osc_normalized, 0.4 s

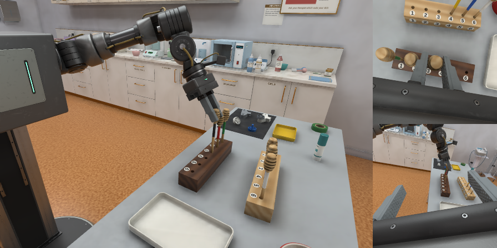R 524 -172 1198, 1 99 -12, 92 4 40, 110. L 658 305 1027, 57 -1 -82, -1 -100 0, 24. Camera 876 -243 1265, -46 79 -42, 86 51 3

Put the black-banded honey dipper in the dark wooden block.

[0.000, 0.000, 0.000, 0.000, 0.000, 0.000, -1.00, -0.004, 0.003, -0.061, 0.000, 0.000, 0.000, 1.00]
